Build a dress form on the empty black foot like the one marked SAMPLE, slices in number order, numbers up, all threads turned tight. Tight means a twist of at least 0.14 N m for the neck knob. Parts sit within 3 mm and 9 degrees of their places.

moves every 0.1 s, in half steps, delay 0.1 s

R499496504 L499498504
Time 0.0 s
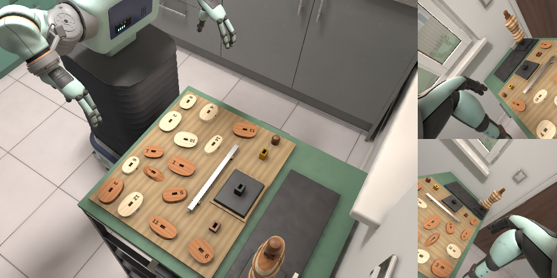C555 R429659382500600500577500436081t513490603i518589604m503590605e343627424 L503662445500600500423500564081t513510603i518411604m503410605e529625521

R500498502
R500500502e502492492 L501500502e502500499
Re498484491 Le502496499
Re498476491 Le500492500
Re498474489 Le500490500
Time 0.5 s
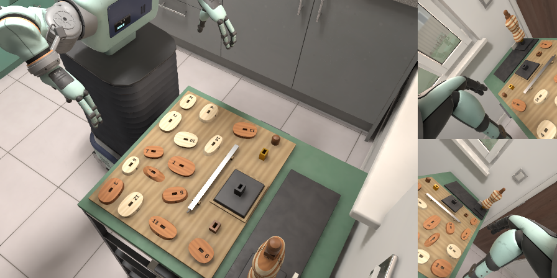C555 R429660381500600500577500436081t513490603i518589604m503590605e343625423 L503662445500600500423500564081t513510603i518411604m503410605e529624521

Re497470487 Le500488500
Re497468485 Le500488500
Re497470485 Le500488502
Re499474487 L499498504e498488501
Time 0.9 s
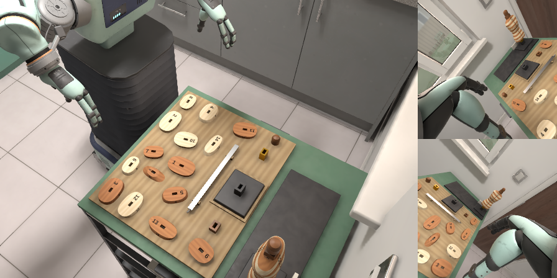C555 R429660382500600500577500436081t513490603i518589604m503590605e341619422 L503662445500600500423500564081t513510603i518411604m503410605e529620522

R499496504e498478489 Le498490501
Re500482490 Le498492500
R500494502 L501496502
hold
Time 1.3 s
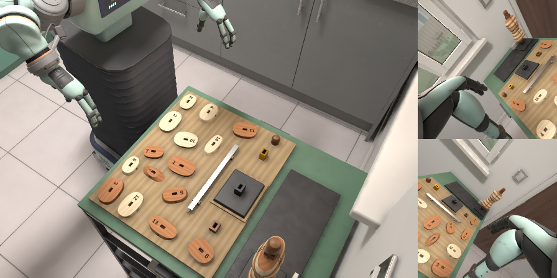C555 R429660382500600500577500436081t513490603i518589604m503590605e341613420 L503662445500600500423500564081t513510603i518411604m503410605e528617522

hold
hold
R499496504
hold
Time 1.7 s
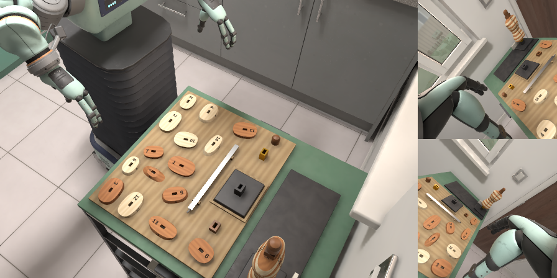C555 R429660381500600500577500436081t513490603i518589604m503590605e341613420 L503662445500600500423500564081t513510603i518411604m503410605e528617522

hold
B501496501
B502486503
B504474506
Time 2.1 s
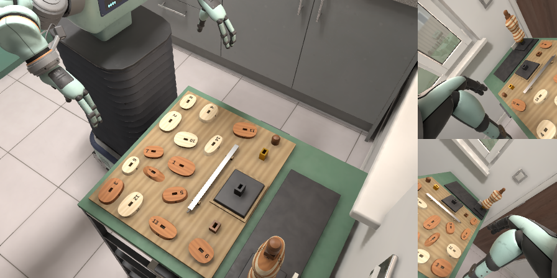C555 R429659382500600500577500436081t513490603i518589604m503590605e341613419 L503662445500600500423500564081t513510603i518411604m503410605e528617522

B507463508
R490502489 B509454510
B510447512
B511441513
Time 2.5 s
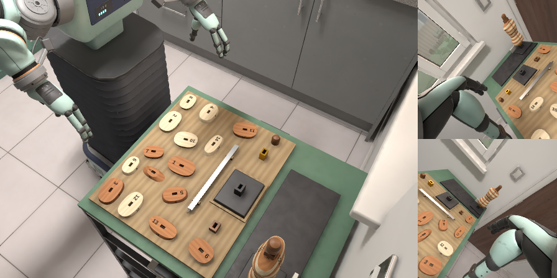C555 R425659368500600500579500438081t513490603i518589604m503590605e335613404 L497662434500600500421500562081t513510603i518411604m503410605e520617510

B512439514
L497496503 B512440514
B511443513
B510447512
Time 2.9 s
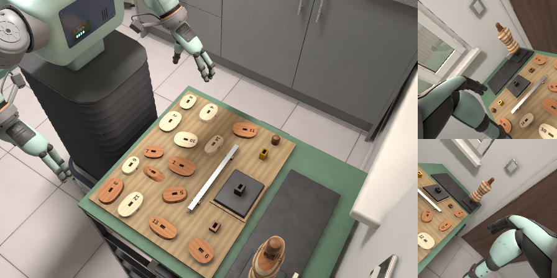C555 R418660344500600500581500442081t513490603i518589604m503590605e328613377 L488662413500600500419500558081t513510603i518411604m503410605e508617491

B508455510
B506465508
B504476505
B502489502
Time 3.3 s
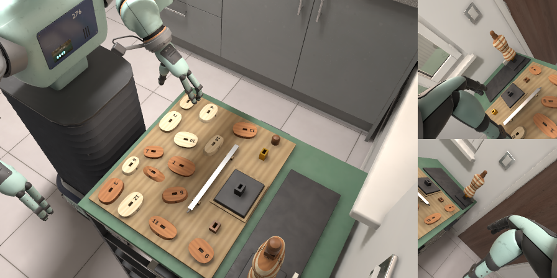C555 R414660326500600501583500444081t513490603i518589604m503590605e322613356 L481662397500600501417500556081t513510603i518411604m503410605e499617477

hold
hold
hold
hold
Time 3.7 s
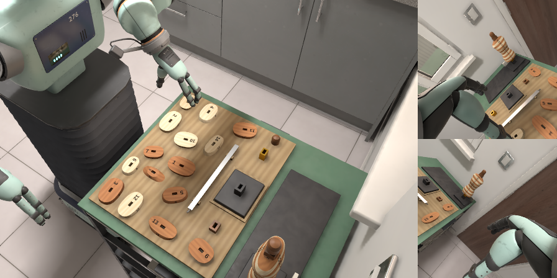C555 R414659325500600500583500445081t513490603i518589604m503590605e322613353 L481662396500600500417500555081t513510603i518411604m503410605e498617475

hold
hold
hold
hold
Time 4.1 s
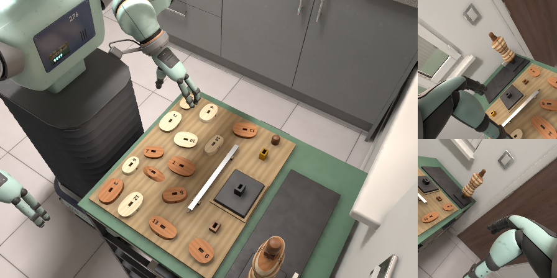C555 R413660324500600501583500444081t513490603i518589604m503590605e322613353 L480662395500600501417500555081t513510603i518411604m503410605e497617474

hold
Li499500500m500508500
Li497500500m500529494
Li496500500m501547476
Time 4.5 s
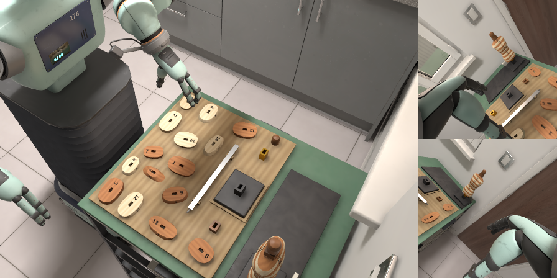C555 R414659325500600500583500444081t513490603i518589604m503590605e322613353 L481662395500600500417500555081t513510603i518411604m503412605e497617474

Li496500500m502543464
R499496504 Lm502526466
hold
hold
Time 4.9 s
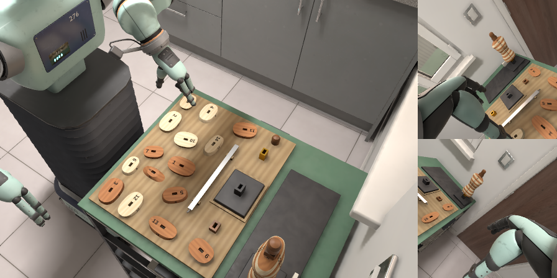C555 R414660324500600500583500444081t513490603i518589604m503590605e322613353 L481662395500600500417500555061t513510603i513412604m505461573e497617474

Lm500501495
R503500505t500504501i500497501m500496500 L501500502t500497501i500504501m500500496
R512506511t500509501i500491501m500491500 L513512507498500501500t500491501i500510501
R526516520t500511501i500489501m500488500 L528526511495500503500t500489501i500512501
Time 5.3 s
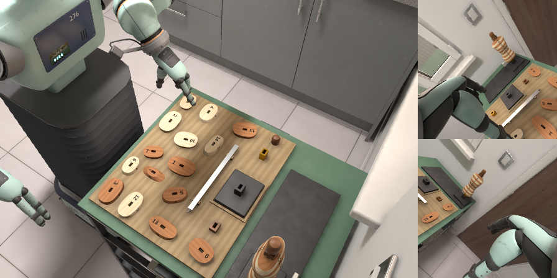C555 R414660324500600500583500444081t513490603i518589604m503589605e322613353 L481662395500600500417500555059t513510603i513413605m505464563e498617474

R544532533t500513500i500488500m500488500 L548546515490500506500t500488500i500509499
R559542545t500511500i500490500m500488500 L561562518488500507500t500489500i500508499
R569548549t500512500i500489500m500488500 L571570523488500509500t500488500i500510500
R570552551t500513500i500489500m500488500 L573574523486500509500t500487500i500513500
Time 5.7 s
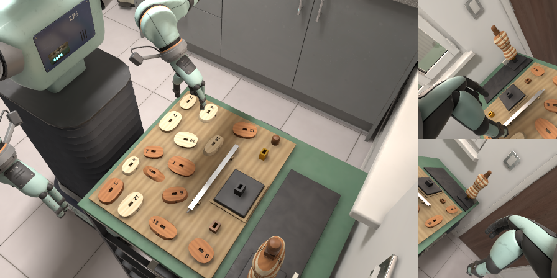C555 R423667331500600500583500444058t513504605i518574605m503575605e329620343 L490672398496600494417500555039t513497604i513427605m505464562e504628482

R570554553t500506500i500490500m500495500 L573574523486500509500t500488500
R570552553t500504500i500495500m500495500 L573574523486500509500i500505500
R570552553t500503500i500497500m500497500 L573574523484500507500t500499500i500503500
R570552553t500505499i500497499 L573574523484500507500t500498500
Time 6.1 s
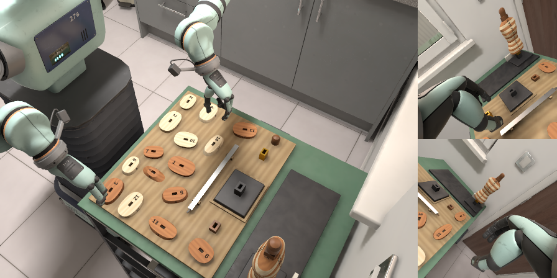C555 R439680342500600500583500444037t513514605i518563606m503565605e349639329 L507689402488598484417499556020t513483605i513438605m505464562e508645496

R572552552t500499500i500499500m500499500 L575574524486500509500t500497499i500506499
R572554552t500503500i500497500m500498500 L573574523486500509500t499500500i500501500
R570554551t500500501i500501500m500499500 L573574521484498508500t500499500
R568552551t500501500 L571572521486498509500
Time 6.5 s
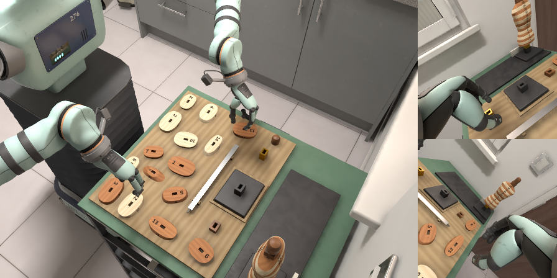C555 R456692353500600500583501444033t513516604i518561605m503562605e372654327 L523707406482595474417499556016t513481604i513442605m505464562e507658505

R568552551 L569570520486500509500
R568554551 L562560517486500507500
R569554549 L544542512491498504500
R569554549 L525526508494498501500
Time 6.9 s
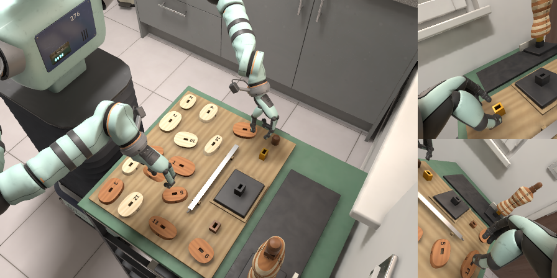C555 R472704364499600500583501444032t513517605i518562605m503561605e392666333 L538722410475590465417499556017t513481604i513440605m505464562e505667508

R569554549 L510510502
R567554547
R564550544 L496494499500500500500
R554544539e550518549 L496494499
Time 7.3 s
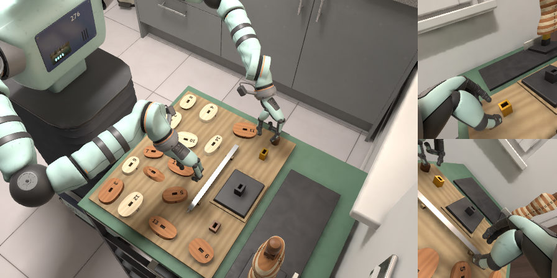C555 R488717376499600500583501444032t513517604i518562605m503561605e408675344 L542726411475589462417500555017t513481604i513440605m505464562e505670507

R539532528
R523518514
R509506504 L496496499
hold
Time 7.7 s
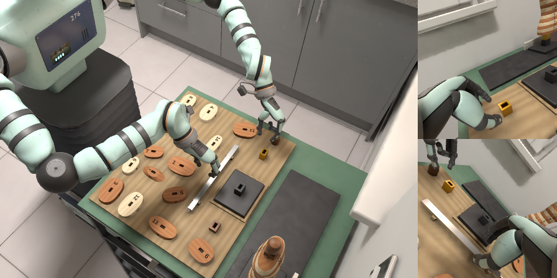C555 R498725383499600500583500444032t513517604i518562605m503561605e416678353 L542726411475589462417500555017t513481604i513440605m505464562e505670507

hold
hold
hold
R497496497 L494494499
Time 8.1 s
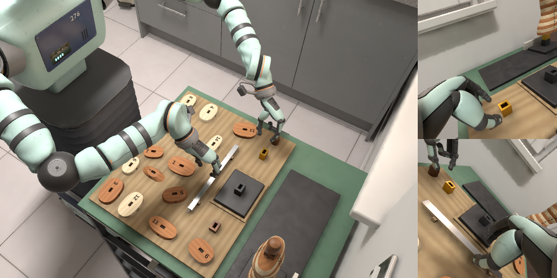C555 R498725383500600500583500444032t513517604i518562605m503561605e416678353 L542726411475589462417500555017t513481604i513440605m505464562e505670507

R495494497
L496494501
hold
hold
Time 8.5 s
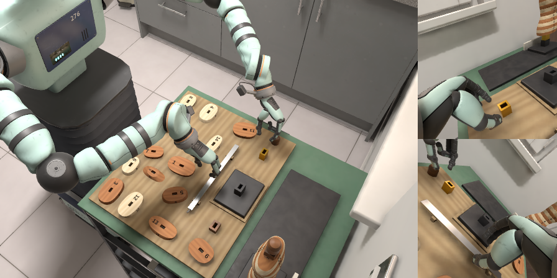C555 R498725382500600500583500444032t513517604i518562605m503561605e416678352 L542726411475589462417500555017t513481604i513440605m505464562e505670507

R503506503 L496496499
R511518505
R519532508
R524542510500498500500
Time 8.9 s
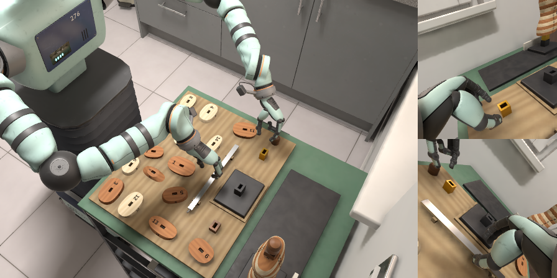C555 R500728383500600500583500444032t513517604i518562605m503561605e417679354 L542726411475589462417500555017t513481604i513440605m505464562e505670507

R519540508
R509534504
R502522500
R498512501
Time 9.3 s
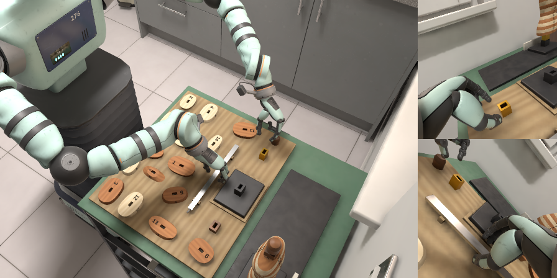C555 R504737384499600500584501445032t513517604i518562605m503561605e419682359 L542726411475589462417500555017t513481604i513440605m505464562e505669507

hold
hold
R498498500
hold
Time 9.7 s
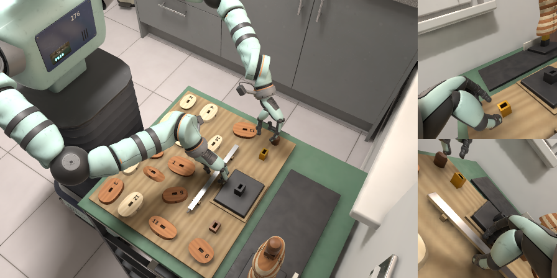C555 R504738385500600500584500445032t513517604i518562605m503561605e419683360 L542726411475589462417500555017t513481604i513440605m505464562e505669507

Rt500503500i500498500m500497500
R496496499t500505500i500496500m500495500
Ri500496500m500495500
Rt500504500i500496500m500495500
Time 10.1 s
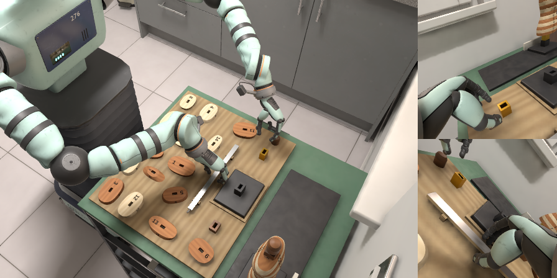C555 R504739384500600500584500445026t513520604i518559605m504558605e419683360 L542726411475589462417500555017t513481604i513440605m505464562e505669507

Rt500504500i500496500m500495500
Rt500504500i500496500m500495500
Rt500504500i500496500m500495500
Rt500504500i500496500m500495500
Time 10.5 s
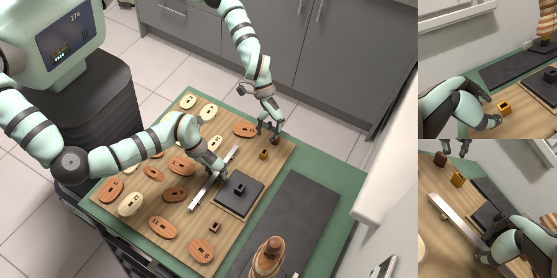C555 R504739384500600500584500445017t513525604i518555605m504552605e419683360 L542726411475589462417500555017t513481604i513440605m505464562e505669507

Rt500504500i500496500m500495500
Rt500504500i500496500m500500499
Rt500499500i500496500m500500499
Rt500502499i500499500m500497499
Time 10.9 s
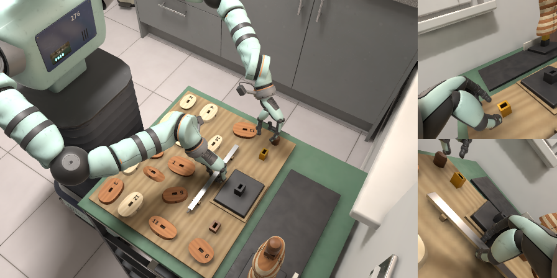C555 R504738384500600500584500445012t513527605i518551605m503551606e419683360 L542726411475589462417500555017t513481604i513440605m505464562e505669507

Rt501514495i500493497m500492498
Rt503526489i499485493m500489496
R498494501t504533483i499480490m501487493
R498484501t504531484
R496472499498500500500
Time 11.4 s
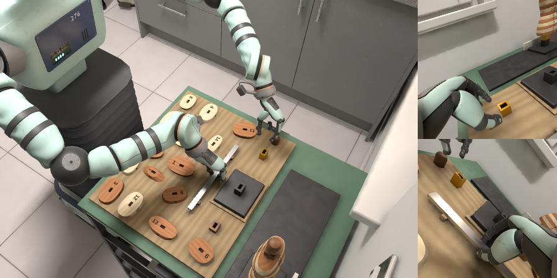C555 R504738385500600500584500445008t513529604i517549605m504550606e419683360 L542726411475589462417500555017t513481604i513440605m505464562e505670507

R496454499m500487494
R498438500496498499500
R500438500490492498500e511468490
R500446500484488496500e510468492
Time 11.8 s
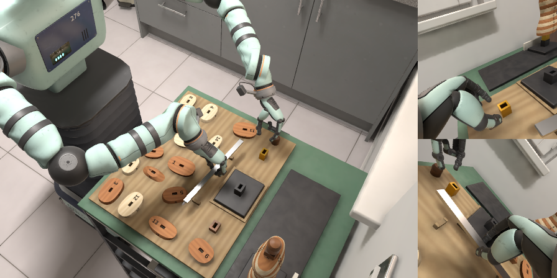C555 R504728384500600497584498447007t514529604i515550605m504549605e420680358 L542726411475589462417500555017t513481604i513440605m505464562e505669507

R502454500476484496500
R502460499472480496500
R502464499473480494500t500530485i501480491m500490495
R502462499471480493500
